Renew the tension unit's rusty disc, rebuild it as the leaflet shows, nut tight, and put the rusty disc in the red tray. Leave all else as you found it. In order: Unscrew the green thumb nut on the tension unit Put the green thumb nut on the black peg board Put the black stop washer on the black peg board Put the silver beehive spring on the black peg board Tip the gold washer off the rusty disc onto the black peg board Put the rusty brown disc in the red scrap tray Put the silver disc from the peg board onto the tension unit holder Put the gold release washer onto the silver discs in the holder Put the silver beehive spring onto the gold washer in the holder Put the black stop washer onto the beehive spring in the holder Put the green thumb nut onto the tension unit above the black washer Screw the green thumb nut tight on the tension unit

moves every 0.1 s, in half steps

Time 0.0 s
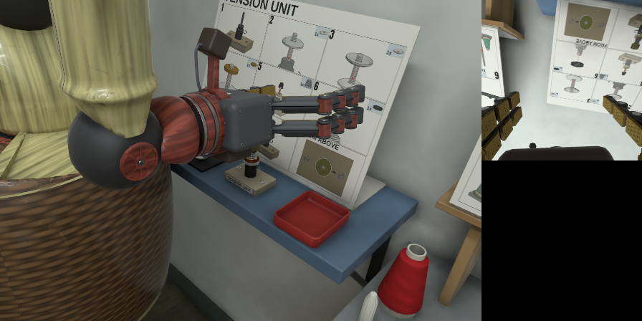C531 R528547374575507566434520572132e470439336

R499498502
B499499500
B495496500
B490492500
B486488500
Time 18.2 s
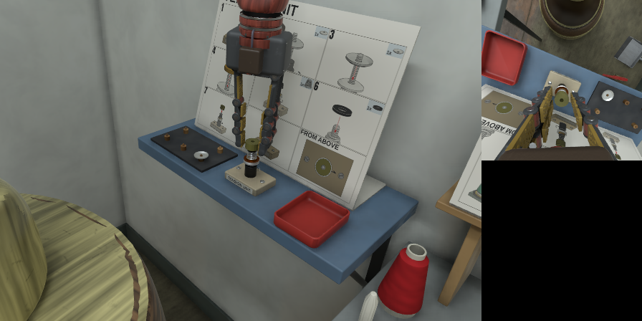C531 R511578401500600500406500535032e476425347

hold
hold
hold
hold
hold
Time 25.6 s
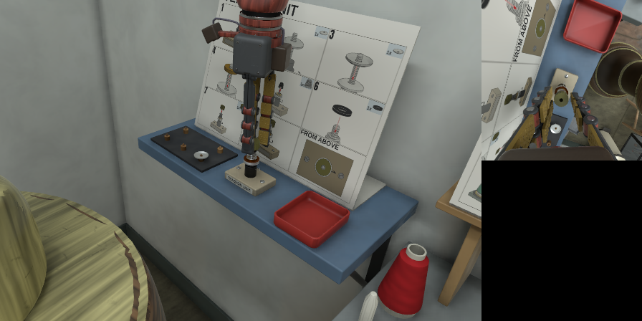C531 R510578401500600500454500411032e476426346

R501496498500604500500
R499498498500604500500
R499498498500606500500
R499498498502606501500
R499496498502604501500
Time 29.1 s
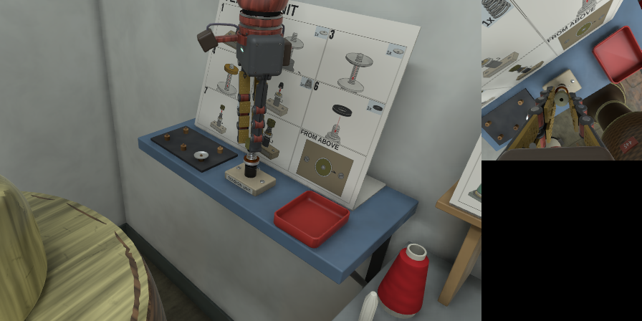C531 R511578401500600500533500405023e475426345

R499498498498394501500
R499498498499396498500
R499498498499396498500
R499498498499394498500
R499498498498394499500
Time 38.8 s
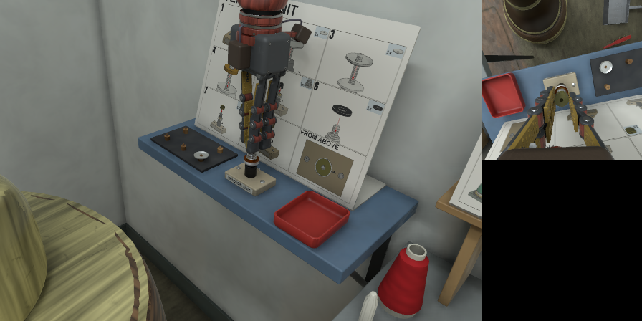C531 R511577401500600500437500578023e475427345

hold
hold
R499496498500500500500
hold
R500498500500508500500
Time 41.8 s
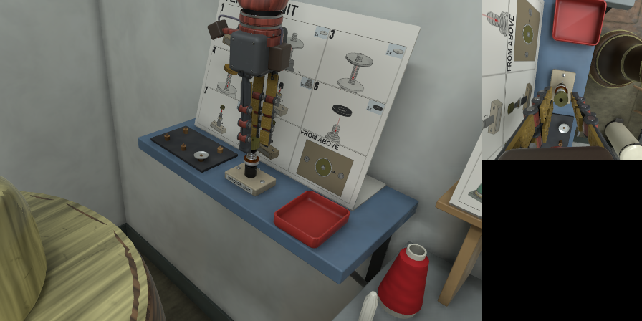C531 R510578400500600500437500422032e475427345

R499496498502604499500
R499496498502604501500
R499496498501604502500
R501498498500606500500
R501498498500598500500
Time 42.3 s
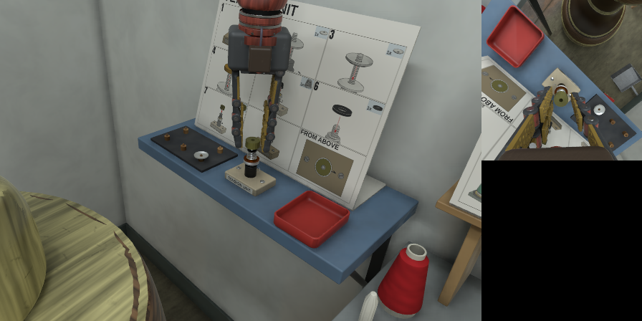C531 R510577401500600500400500498032e474427345

R499498498500562500500
R499496498
hold
R499496498502500499486
hold
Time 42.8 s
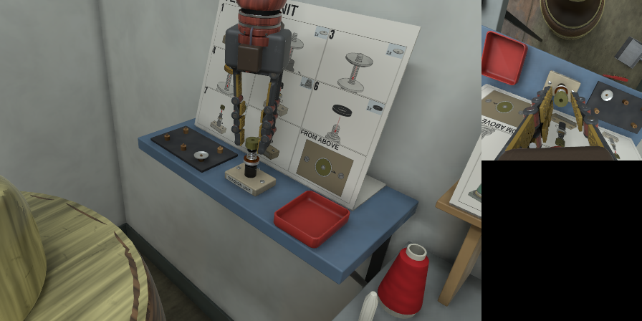C531 R510577401501600500406501535032e474427345

hold
hold
hold
hold
hold
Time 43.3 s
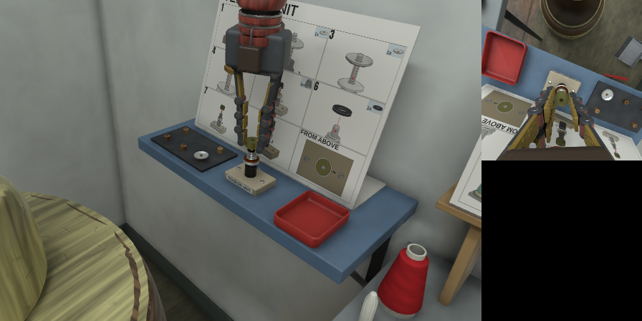C531 R510577401501600500406501535023e474427344

R499498498500500500494
hold
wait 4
R499498498500456500500
R499498496500414500500
R499498496500396500500
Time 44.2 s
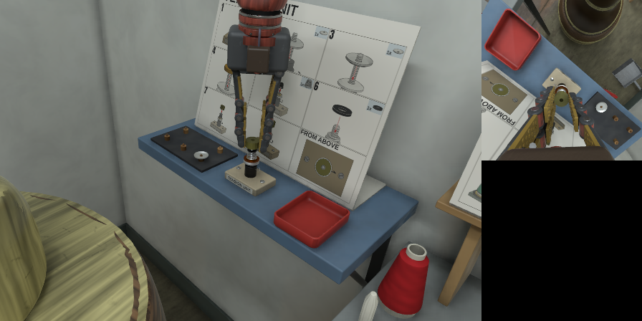C531 R510577401500600500400500495023e474427344

R499498496500396500500
R499498496499396498500
R499498496499396498500
R499498496499396498500
R499498498500396500500
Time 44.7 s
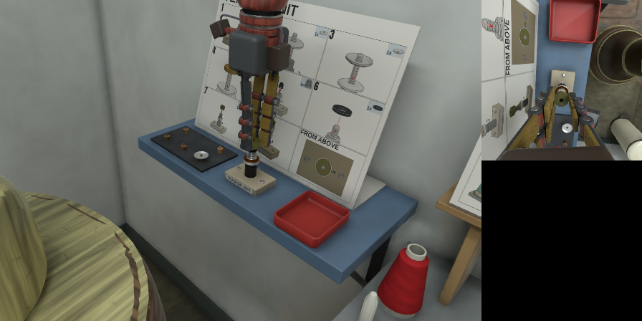C531 R511577401500600501447500415023e474427344

R499498498499396498500
R499498498499396498500
R499498498500396500500
R499498498500396500500
R499498498500396500500
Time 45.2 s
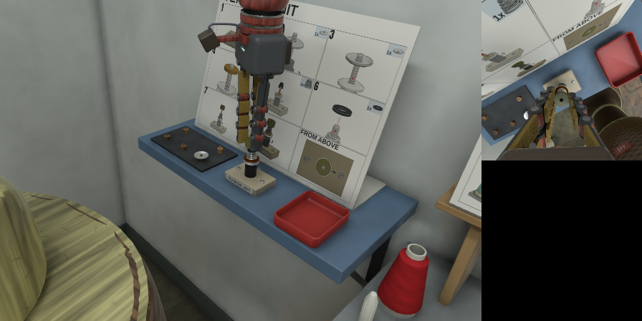C531 R511577401500600500540501408023e475427344

R499496498499402498500
R499494496500438500500
R499492498500476500500
hold
hold
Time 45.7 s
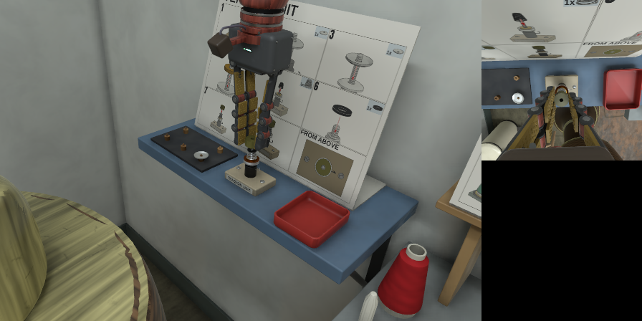C531 R511577401500600500571500430023e474427344

hold
R501496498
hold
hold
hold
R501496498
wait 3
R499486498
R498474501
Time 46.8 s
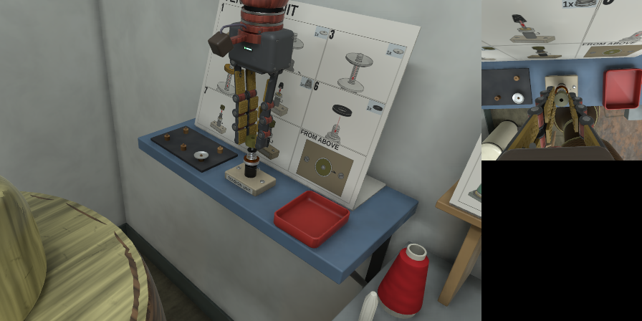C531 R511576401500600500571500430023e474426343

R486470518
R472476541
R459492563
R453510573
R454526575
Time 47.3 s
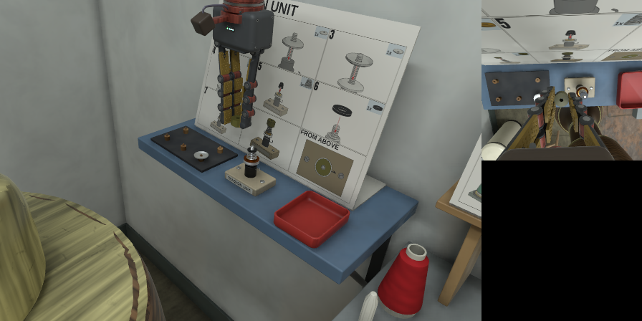C531 R503573413500600499571499430023e470427349

R457538565
R468552544
R481560524
R494550508
R499532498
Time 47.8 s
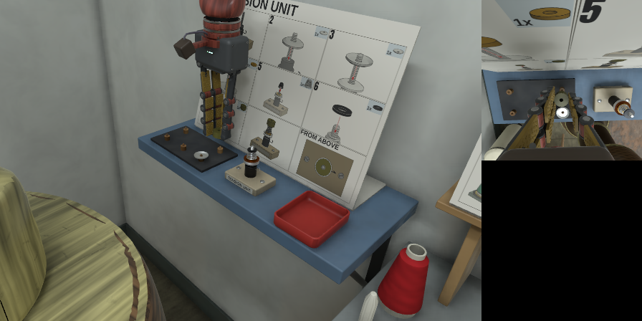C531 R496586424500600499571500430023e471436362

R501512496
hold
hold
R501498498
R502502499
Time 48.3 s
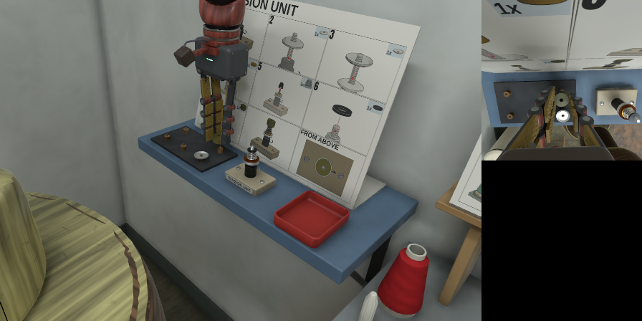C531 R496588424500600500571500430023e471437363

R504504499
R503504497
R501502496
R499502496
R499502498
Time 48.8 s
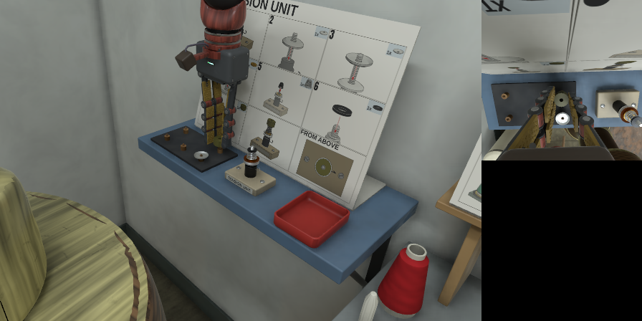C531 R496590424500600500571500430023e472438363

R501502498
R501502498
R501502496
R501502498
hold
